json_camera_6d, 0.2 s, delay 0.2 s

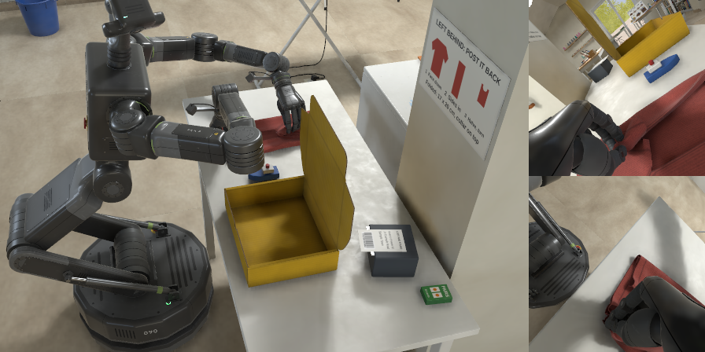R -137 -77 1846, 11 93 34, -30 -30 91, 0, tips 12 48 123, 21 45 124, 1 52 127, -13 47 122, -28 49 109. L 81 -158 1932, 11 91 39, -32 -34 88, 0, tips 16 -43 122, 21 -58 125, 4 -55 124, -13 -52 121, -28 -54 109. Base. Camera 1187, 0 -75 -66
{"right": {"position": [-0.137, -0.077, 1.846], "rotation": [-0.948, 0.199, -0.247, -0.299, -0.298, 0.907], "gripper": 0.000, "thumb": [0.012, 0.048, 0.123], "index": [0.021, 0.045, 0.124], "middle": [0.001, 0.052, 0.127], "ring": [-0.013, 0.047, 0.122], "little": [-0.028, 0.049, 0.109]}, "left": {"position": [0.081, -0.158, 1.932], "rotation": [-0.940, 0.224, -0.255, -0.321, -0.340, 0.884], "gripper": 0.000, "thumb": [0.016, -0.043, 0.122], "index": [0.021, -0.058, 0.125], "middle": [0.004, -0.055, 0.124], "ring": [-0.013, -0.052, 0.121], "little": [-0.028, -0.054, 0.109]}, "base": [0.000, 0.000, 0.000]}

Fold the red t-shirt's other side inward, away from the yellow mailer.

{"right": {"position": [-0.136, -0.076, 1.839], "rotation": [-0.946, 0.212, -0.245, -0.317, -0.447, 0.837], "gripper": 0.034, "thumb": [0.015, 0.019, 0.124], "index": [0.021, 0.070, 0.126], "middle": [0.004, 0.071, 0.126], "ring": [-0.013, 0.073, 0.122], "little": [-0.028, 0.074, 0.110]}, "left": {"position": [0.084, -0.154, 1.924], "rotation": [-0.942, 0.216, -0.255, -0.329, -0.463, 0.823], "gripper": 0.037, "thumb": [0.015, -0.020, 0.124], "index": [0.021, -0.073, 0.125], "middle": [0.004, -0.073, 0.125], "ring": [-0.013, -0.074, 0.122], "little": [-0.028, -0.074, 0.109]}, "base": [0.000, 0.000, 0.000]}
